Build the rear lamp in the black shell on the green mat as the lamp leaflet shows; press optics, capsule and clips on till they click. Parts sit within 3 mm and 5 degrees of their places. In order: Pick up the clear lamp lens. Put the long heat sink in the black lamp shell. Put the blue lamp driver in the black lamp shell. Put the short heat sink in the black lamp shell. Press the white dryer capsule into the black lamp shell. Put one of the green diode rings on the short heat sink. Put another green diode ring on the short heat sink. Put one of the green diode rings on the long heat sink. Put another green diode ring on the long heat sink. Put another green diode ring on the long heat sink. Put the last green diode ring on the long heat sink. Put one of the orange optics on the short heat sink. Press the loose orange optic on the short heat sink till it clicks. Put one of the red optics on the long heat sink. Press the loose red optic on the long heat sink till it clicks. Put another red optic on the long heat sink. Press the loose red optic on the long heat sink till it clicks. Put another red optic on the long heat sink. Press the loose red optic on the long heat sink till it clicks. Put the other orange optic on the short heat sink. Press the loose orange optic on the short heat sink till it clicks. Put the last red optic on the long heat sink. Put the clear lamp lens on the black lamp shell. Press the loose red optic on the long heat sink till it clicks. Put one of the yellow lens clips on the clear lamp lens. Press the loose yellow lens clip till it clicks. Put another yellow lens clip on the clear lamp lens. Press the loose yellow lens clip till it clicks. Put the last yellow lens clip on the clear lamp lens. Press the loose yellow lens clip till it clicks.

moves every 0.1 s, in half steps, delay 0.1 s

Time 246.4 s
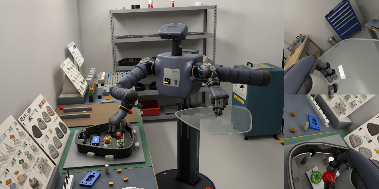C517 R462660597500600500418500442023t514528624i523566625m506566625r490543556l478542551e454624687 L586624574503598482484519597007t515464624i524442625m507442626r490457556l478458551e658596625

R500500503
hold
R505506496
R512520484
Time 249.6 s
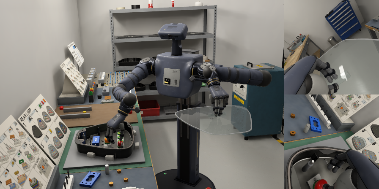C517 R459664590500600500418500442035t515522624i524571625m506571625r490540565l478538559e458624684 L586624574503598482484519597007t516464624i524442625m507442626r490457556l478458551e658596625

R498528501
R500536503
R497538503t501500501
hold
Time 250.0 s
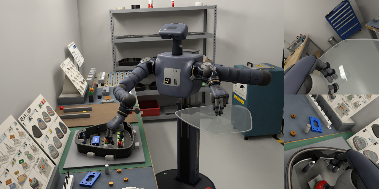C517 R459664590501600499419500442033t514523623i524571625m506571625r490540566l478539559e459624683 L586624575503598481484519597007t516464624i524442625m507442626r490457556l478458551e658596625

R494528502t502499502e497506503
R494508502e494496500
R498496504t502498502 Lm499511494
R511492509t502498501
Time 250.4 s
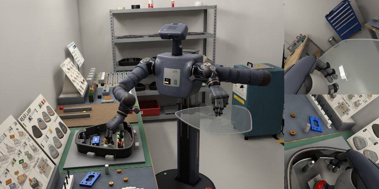C517 R459664591501600500418501442034t515522625i524571625m506571625r490540566l478539559e458623684 L585624574503598482484519597007t516464624i524442625m507442626r490457556l478458551e658596625

R523492517
R527498522t500500499
R520512517t499500499
R508526506
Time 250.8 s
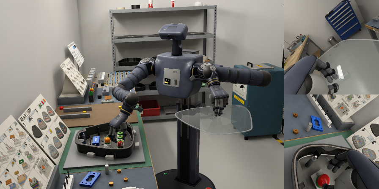C517 R464664594500600500418500442034t516522625i524571625m506571625r490540566l478539559e457625685 L586624574503598482484519597007t516464624i524442625m507443626r490457556l478458551e658596625

R500528503t499500500
R498522501
R498510501
R501502502
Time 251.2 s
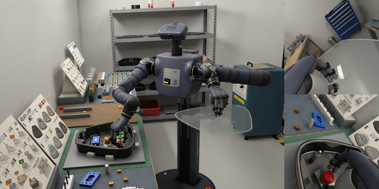C517 R464669594500600500418500442035t515522625i524571625m506571625r490540566l478539559e458627686 L586624574503598482484519597007t516464624i524442625m507443626r490457556l478458551e658596625

hold
hold
hold
Rt500506500i500496500m500495500
hold
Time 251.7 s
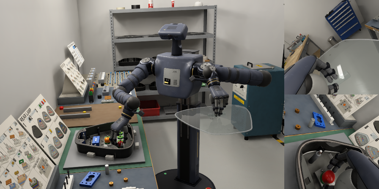C517 R464669594500600500418500442029t515525625i524569625m506569625r490540566l478539559e458627686 L586624574503598482484519597007t516464624i524442625m507443626r490457556l478458551e658596625

Rt500506500i500496500m501495500
Rt500501500i500496500m501495500
Rt500502499i500501500m500499499
Rt501510497i499497499m499496498r500500499l501500499
Rt501519495i499494498m499493497r500500497l501500497
Rt502523493i499490497m500490496
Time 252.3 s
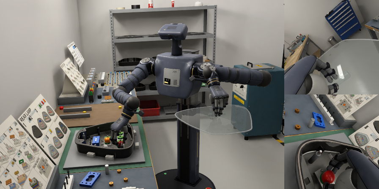C517 R464669594500600500418500442024t515528624i523567625m506567625r490540565l479539558e458628686 L586624574503598482484519597007t516464624i524442625m507443626r490457556l478458551e658596625

R498496501r500500497l501500497
R498492501m500489496r500500497
Rl500500498
Rr500500497l500500498
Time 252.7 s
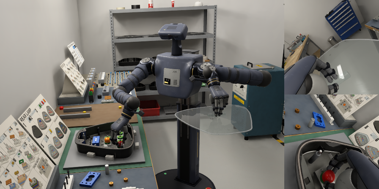C517 R464668594500600500418500442023t515528624i524566625m506566625r490540561l479539555e458627686 L586624574503598482484519597007t516464624i524442625m507443626r490457556l478458551e658596625

hold
Rr500501497l500501498
hold
Rt501511497i499495499m500495498r500500499l500500499
R500500500t500501500i500500501m500499500r500499501l500499501
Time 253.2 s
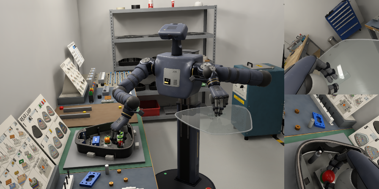C517 R464668594500600500418500442024t515528624i524567625m506566625r491541558l479540552e458627686 L586624574503598482484519597007t516464624i524442625m507443626r490457556l478458551e658596625

Rt500499500i500502500m500501500
R501500502t500498500i500503500m500503500r500500501
Rt500497500i500504500m500504500
Rt500493500i500506500m500506500r500500502l501500502
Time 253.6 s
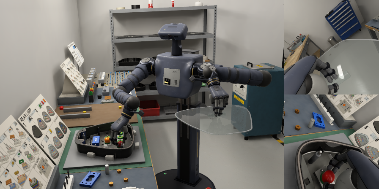C517 R464668594500600500418500442031t515524625i524571625m506571625r491540559l479539554e458627686 L586624574503598482484519597007t516464624i524442625m507443626r490457556l478458551e658596625

R498486504t500494500i500504500r500500503l500500503
R494464508r500500504l500500503
R483448523r499501503l500500504e472476511
R468444546r499501503l500500502
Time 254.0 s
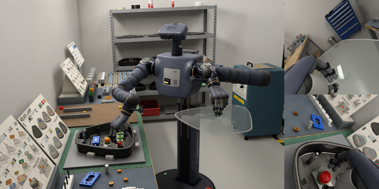C517 R462662596500600500418500442040t515519624i524574625m506574625r490540563l479539557e455625687 L586624574503598482484519597007t516464624i524442625m507443626r490457556l478458551e658596625

R454454566r500500502l500500502
R440472581r500500502
R434490589502502499500
R434498592502504499500r500500501e441504585
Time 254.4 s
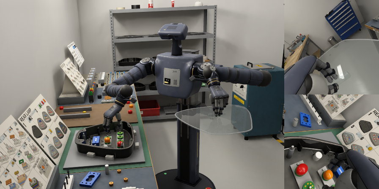C517 R449655615500600500418500443040t515519624i524574625m506574625r490541566l478539559e442625701 L586624574503598482484519597007t516464624i524442625m507443626r490457556l478458551e658596625

R434500592500504500500
R434500592500506500500
R435500590502506499500
R435498590502504499500
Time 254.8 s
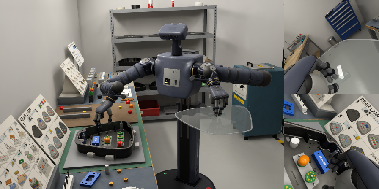C517 R436655632500600499416500446040t515519624i524574625m506574625r490540566l478539559e432626721 L586624574503598482484519597007t516464624i524442625m507443626r490457556l478458551e658596625

R434500592501504502500e470486597
R434500592501506502500
R435500590502506499500
R434500589502506499500
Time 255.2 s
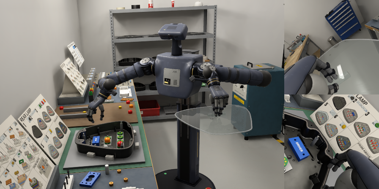C517 R422655651500600500414500449040t515519624i524574625m506574625r490540566l478539559e427623742 L586624574503598482484519597007t516464624i524442625m507443626r490457556l478458551e658596625

R433500590500504500500
R434500592500504500500
R434500592500506500500
R435502590500506500500
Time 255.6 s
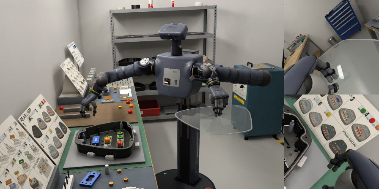C517 R405656673500600500412500453040t515519624i524574625m506574625r490540566l478539559e427617763 L586624574503598482484519597007t516464624i524442625m507443626r490457556l478458551e658596625

R435504590500506500500
R435504590
R434504592500504500500
R434504592500506500500
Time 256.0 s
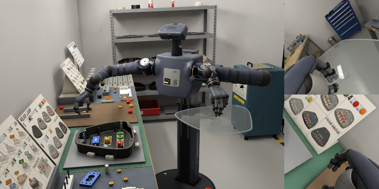C517 R393656690500600500411500455040t515519624i524574625m506574625r490540566l478539559e431608781 L586624574503598482484519597007t516464624i524442625m507443626r490457556l478458551e658596625

R435506590500506500500
R435506590500506500500
R434506592500506500500
R434504592500506500500
